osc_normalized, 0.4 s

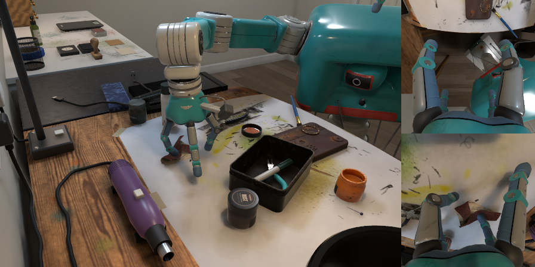R 623 -426 20, -4 8 -100, 39 -92 -9, 53, tips 0 -31 123, 92 0 112, 0 36 125, -90 0 114. L 417 -39 277, 0 0 -100, 0 -100 0, 126, tips 0 73 123, 73 0 123, 0 -73 123, -73 0 123. Camera 1125 -276 369, -83 -22 -52, -26 96 1

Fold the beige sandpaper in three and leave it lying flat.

[-0.030, -0.019, 0.096, -0.043, -0.002, -0.129, 0.16, 0.000, 0.000, 0.000, 0.013, 0.000, -0.010, 0.000, -0.047, -0.008, -0.008, 0.000, -0.007, 0.000, 0.000, 0.000, 0.000, 0.000, 0.000, -1.00, 0.000, 0.000, 0.000, 0.000, 0.000, 0.000, 0.000, 0.000, 0.000, 0.000, 0.000, 0.000]
